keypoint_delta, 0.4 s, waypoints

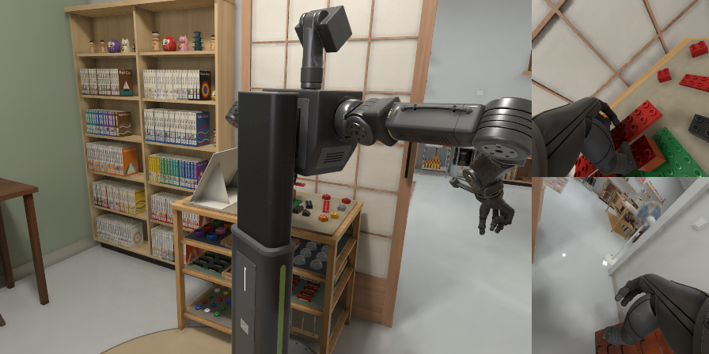R 648 379 912, 0 100 0, 91 0 41, 41, tips 13 12 105, 20 66 106, 5 66 105, -8 33 55, -18 33 50. L 148 479 1681, 0 100 1, -40 1 -92, 17, tips 14 -19 90, 15 -59 91, 5 -38 53, -8 -35 48, -18 -34 43. Base. Camera 578, 1 25 97, 100 -3 0

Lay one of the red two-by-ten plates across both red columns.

R501500500495500499503501502t500500500i500500500m500500500r500500499l500500500 L468513491506500512496501484t501490496i502512495m500500501r499499499l500499499 B500500500
